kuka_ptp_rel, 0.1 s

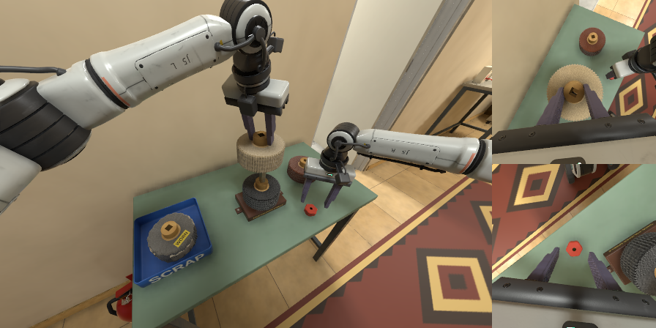R joints 89 54 -100 97 -92 79 -112, 475 -292 75, -1 0 -100, 41 91 0, 68. L joints 100 0 -76 69 -98 89 35, 543 -98 308, 30 -21 -93, -57 -82 0, 45. Torso joints 335. Base. Head -7 41. Camera 154 -10 552, 75 -9 -66, -12 -99 0

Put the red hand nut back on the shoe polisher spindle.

R: PTP_REL {A1 -0.02, A2 -0.02, A3 -0.03, A4 0.11, A5 -0.16, A6 -0.06, A7 0.09}
L: PTP_REL {A1 -0.13, A2 -0.62, A3 -0.20, A4 -0.65, A5 -0.17, A6 -0.32, A7 -0.03}
L: GRIP(35.0)
